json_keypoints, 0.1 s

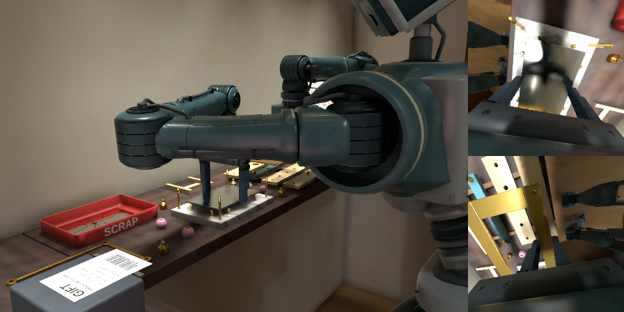R 341 -101 949, 0 0 -100, -100 -2 0, 25. L 397 109 890, 1 0 -100, 100 2 1, 94. Base. Camera -194 821 1191, 60 -76 -23, -79 -62 -2
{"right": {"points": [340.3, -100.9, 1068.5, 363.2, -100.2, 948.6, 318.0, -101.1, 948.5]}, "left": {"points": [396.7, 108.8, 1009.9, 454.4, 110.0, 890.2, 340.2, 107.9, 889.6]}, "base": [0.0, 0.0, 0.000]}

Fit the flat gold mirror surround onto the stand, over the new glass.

{"right": {"points": [339.9, -100.9, 1069.1, 350.6, -100.5, 949.1, 330.6, -100.9, 949.0]}, "left": {"points": [396.6, 108.9, 1006.0, 450.4, 110.0, 886.3, 344.1, 108.0, 885.7]}, "base": [0.0, -0.1, 0.000]}
